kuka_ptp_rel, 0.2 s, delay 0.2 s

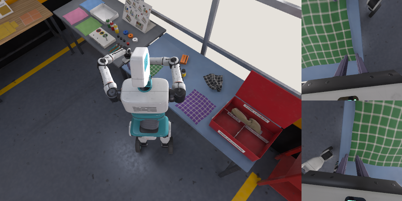R joints 88 -2 -100 75 -89 80 30, 441 73 30, 0 -1 -100, 74 -67 0, 30. L joints 95 29 -114 67 103 -72 -97, 576 226 30, 0 0 -100, -74 67 0, 30. Torso joints 354. Base. Camera -618 -163 1489, 48 10 -87, 5 -100 -8

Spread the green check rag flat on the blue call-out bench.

R: PTP_REL {A1 -0.03, A2 -0.13, A3 0.04, A4 -0.35, A5 0.13, A6 0.11, A7 -0.11}
L: PTP_REL {A1 -0.03, A2 -0.04, A3 0.01, A4 -0.10, A5 0.03, A6 -0.02, A7 -0.05}
